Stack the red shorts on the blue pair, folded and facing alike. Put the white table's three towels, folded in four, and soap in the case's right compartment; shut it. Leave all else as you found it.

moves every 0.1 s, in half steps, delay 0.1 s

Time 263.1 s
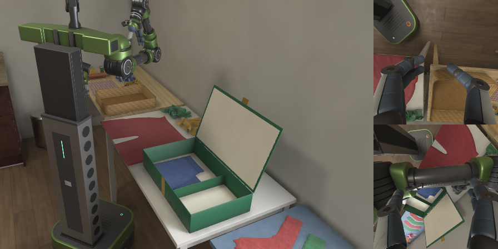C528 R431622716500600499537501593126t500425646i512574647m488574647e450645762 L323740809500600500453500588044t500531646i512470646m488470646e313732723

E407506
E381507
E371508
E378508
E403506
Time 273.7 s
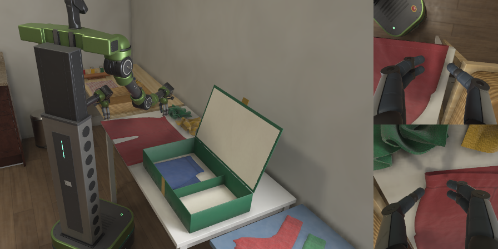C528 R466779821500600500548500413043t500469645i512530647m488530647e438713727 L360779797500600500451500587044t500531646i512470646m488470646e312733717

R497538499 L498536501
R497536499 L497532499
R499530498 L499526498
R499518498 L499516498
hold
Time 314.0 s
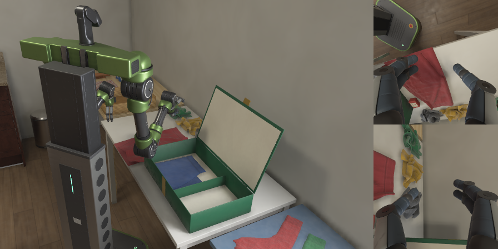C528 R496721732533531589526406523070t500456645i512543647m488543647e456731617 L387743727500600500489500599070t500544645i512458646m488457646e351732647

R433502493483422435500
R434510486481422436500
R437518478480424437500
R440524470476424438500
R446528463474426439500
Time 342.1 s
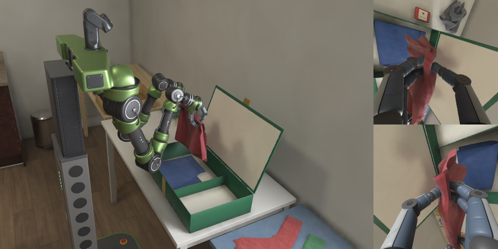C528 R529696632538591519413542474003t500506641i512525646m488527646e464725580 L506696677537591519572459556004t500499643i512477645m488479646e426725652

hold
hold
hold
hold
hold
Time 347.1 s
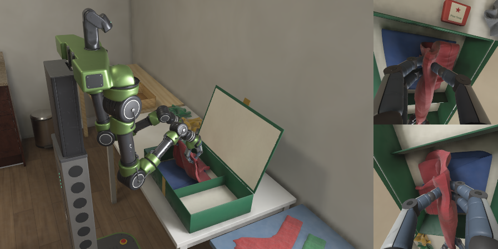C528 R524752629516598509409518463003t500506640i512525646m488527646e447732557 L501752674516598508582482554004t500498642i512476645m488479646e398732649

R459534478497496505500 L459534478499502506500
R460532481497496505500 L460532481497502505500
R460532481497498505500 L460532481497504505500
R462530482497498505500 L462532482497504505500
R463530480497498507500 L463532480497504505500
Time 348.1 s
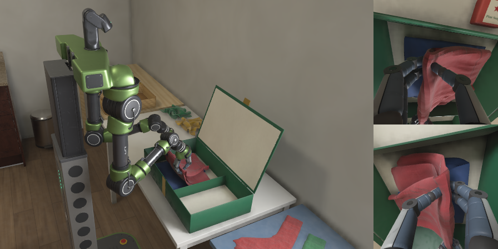C528 R508767620508600504410509458003t500506640i512525646m488527646e437732545 L485766665508600504586491550004t500498642i512476645m488479646e382732647

R470526484497498505500 L469526485497504505500
R473524487497496505500 L471526486497502505500
R474524485497496505500 L473526487497502505500
R473524487497496505500 L476526486497502505500
R475524488497496505500 L476524486497504505500
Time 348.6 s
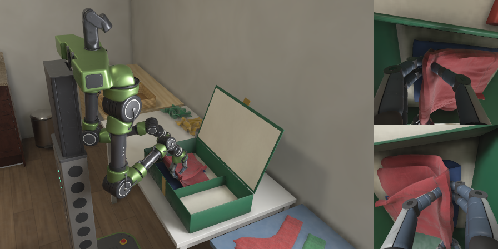C528 R503772618505600503410505456003t500506640i512525646m488527646e434732540 L480772663505600503587494549004t500498642i512476645m488479646e377732647

R475524488497498505500 L476524486497504505500
R477524487496498505500 L475524488497504505500
R477522487497498505500 L477522489497502505500
R484516492 L484514492
R491508496499498502500
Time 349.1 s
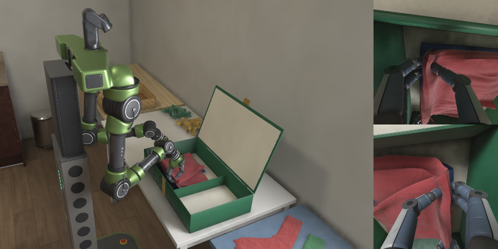C528 R498777615500600501411501454003t500506640i512525646m488527646e432731538 L475777660501600501588499547004t500498642i512476645m488479646e373731647

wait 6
L497500501
hold
hold
hold
hold
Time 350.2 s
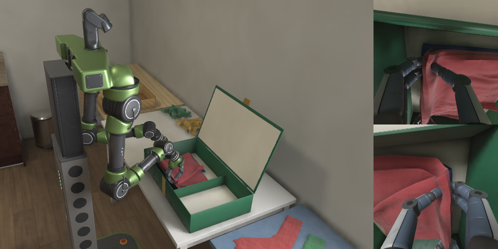C528 R498778615500600500411500454003t500506640i512525646m488527646e432731537 L474778660500600500588500547004t500498642i512476645m488479646e373731647

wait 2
Rt500510493i500482494m500482494 Lt500486491i500514496m500519494
Rt500487502i500493498m500492498 Lt500508500i500505499m500506498
Rt500471505i500502500m500500501 Lt500526503i500497501m500495500
Rt500466505i500505501m500503501 Lt500528503i500494501m500491501
Rt500468503i500508501m500506501 Lt500530502m500489501
Rt500485501i500505501 Lt500515501m500494501
Rt500496500i500502500m500501500 Lt500505500
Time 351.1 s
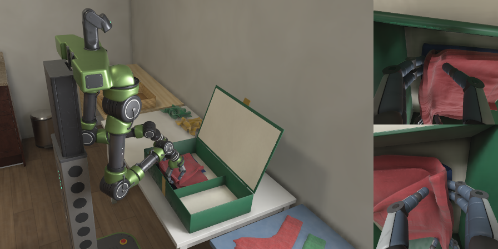C528 R498778615500600500411500454037t500474645i512527646m488528647e432731537 L474778660500600500588500547036t500525645i512472646m488472647e372731647

hold
Rt500502500 Lm500501500
hold
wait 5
R496482498 L496482498
R495466497 L495464497
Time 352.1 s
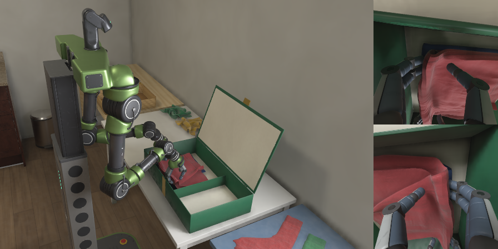C528 R498778615500600500411500454043t500470646i512529647m488529647e432731537 L474778660500600500588500547043t500531645i512471646m488471647e373731647

R495448497 L495448497
R496440498 L496440498
R498432499 L497432501
R501424498 L496424503
R504418495 L497418507
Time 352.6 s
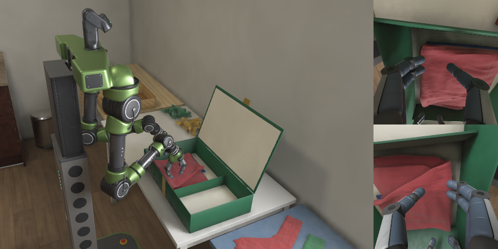C528 R497767614500600500412500453042t500470646i512529647m488529647e432731538 L473767660500600500588500547043t500531645i512471646m488471647e373731647

R508414493500502500500 L497414512
R513418486500508500500 L498416519500492500500
R518422482500516500500 L497422525500484500500
R526430473499524502500 L496428536499476502500
R536434466499528502500 L495436544499474502500
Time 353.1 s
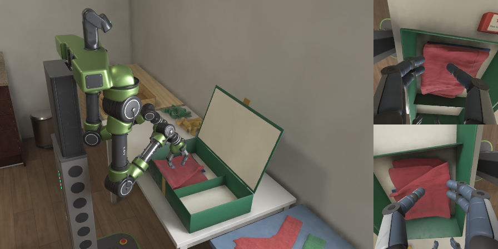C528 R499752613500600501410501457042t500470646i512529647m488529647e436732543 L473751663501600500587499550043t500531645i512471646m488471647e379732647

R544442459497528501500 L495442553499472502500
R548448456498528499500 L494450559500472500500
R549458453498526499500 L493456561500474500500
R549464453498524499500 L493464561502478501500
R548470454500520500500 L494470559502480501500
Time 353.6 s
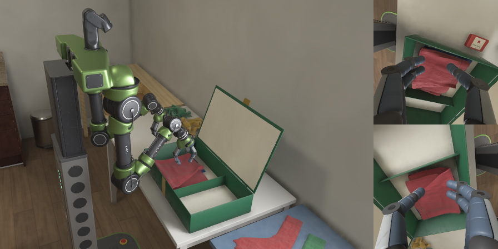C528 R508740605500600500403500475042t500470646i512529647m488529647e441733550 L472740674500600499576500566043t500531645i512471646m488471647e389733648

R545476457500518500500 L496476556502482501500
R533484469 L497484539
R517492484498506499500 L498492519500494500500
hold
hold
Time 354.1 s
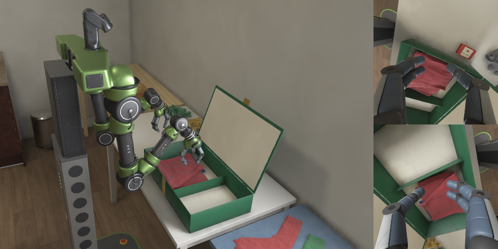C528 R517736598499600500401499486042t500470646i512529647m488529647e446732554 L472735684500600500568500574043t500531645i512471646m488471647e395732650

hold
hold
B500501500
B501504500
B502511500
B503519500
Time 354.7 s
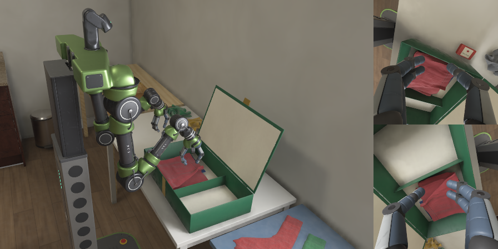C528 R517736598500600500401500486042t500470646i512529647m488529647e446732554 L472735684500600500568500574043t500531645i512471646m488471647e395732650

B503527499
B505534499
B506541499
L496500503 B507547500
B507553499
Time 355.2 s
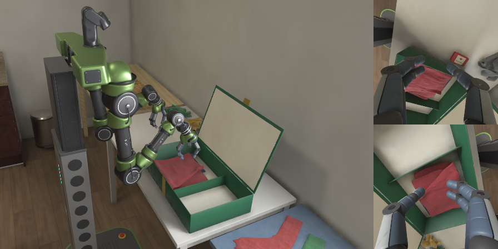C528 R511736612500600500401500486042t500470646i512529647m488529647e440732568 L467735698500600500568500573043t500531645i512471646m488471647e390732664

B509558499
B509563499
B510566499
B510569499
B511571499
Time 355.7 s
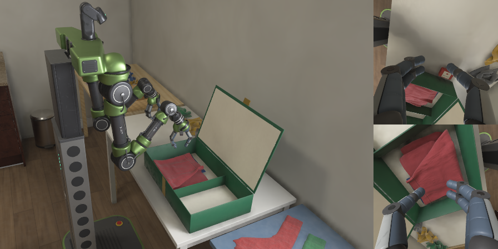C528 R501736640500600500401499487042t500470646i512529647m488529647e430732597 L456735727500600500568500573043t500531645i512471646m488471647e379732693

B511573499
B511573499
B510573499
B510571499
B510569499
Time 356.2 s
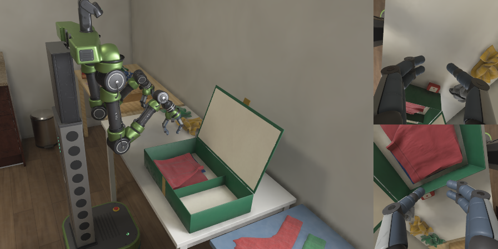C528 R488736676500600500401500487042t500470646i512529647m488529647e417732633 L444736763500600500568500573043t500531645i512471646m488471647e367732729

B510565499
B509562499
R500500496 B509557499
B508552499
B507546499
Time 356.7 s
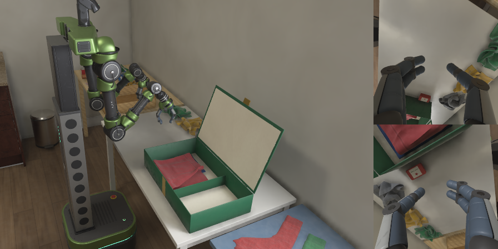C528 R477736708500600500401500488042t500470646i512529647m488529647e405732665 L433736795500600499569500573043t500531645i512471646m488471647e355732761

B505539499
B504532499
B504525500
B503517500
B501509500
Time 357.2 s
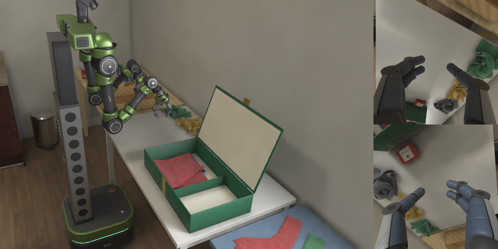C528 R470735726500600500401500488042t500470646i512529647m488529647e398732683 L426736813500600499569500572043t500531645i512471646m488471647e349732780

hold
hold
hold
hold
hold
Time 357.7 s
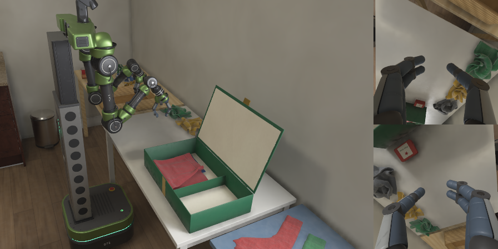C528 R469736728500600500401500488042t500470646i512529647m488529647e398732685 L426735815500600500569500572043t500531645i512471646m488471647e348732782

hold
hold
hold
hold
R513502510t500502500i500499500m500498500 L520500496500502500500t500495500i500504500m500505500
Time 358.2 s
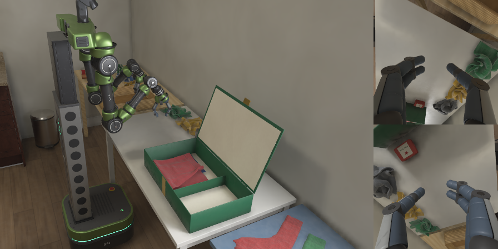C528 R469736728500600500401500488042t500470646i512529647m488529647e398732685 L426736815500600500569500572043t500531645i512471646m488471647e348732782

R528504521500498500500t500507499i500495499m500495499 L542502495500504500500
R542506533500496500500t500503500i500498500m500498500 L561506493500506500500t500495500i500504500
R549510538t500507498i500494499m500494499 L570508492500506500500m500503499
R552512539500496500500t500498500i500500501m500501500 L572510491500506500500t500493498i500506499m500506498
R552514539501496498500 L575512490501506498500t500499500i500501500m500501500
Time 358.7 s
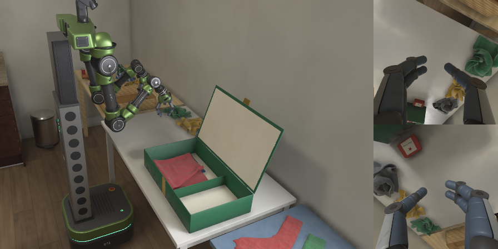C528 R475737732499600500401499486035t500474645i512526646m488526646e403732689 L434737814499600500571501571033t500525645i512475646m488476647e355732784

R555516543501496498500t500496501 L578516492501506498500t500501500
R559520545501496498500i500501500 L583522492501508498500t500503501m500497501
R563526549501494498500 L587526492500508500500
R567532551 L591532493501510498500m500499500
R571536550501494498500 L593536494501510498500
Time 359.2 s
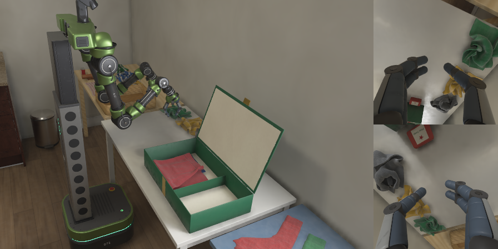C528 R487741742500600499401500483037t500472645i512527647m488527646e411730695 L451740813499600500574501567032t500525645i512476646m488476647e366729785

R571538550501494498500 L591540493499510497500
R571540550501494498500 L588542494499510497500
R569542551503494499500 L585546497501510498500
R568544549503494499500 L582546498501510498500
R565544545501494498500 L580546499501510498500
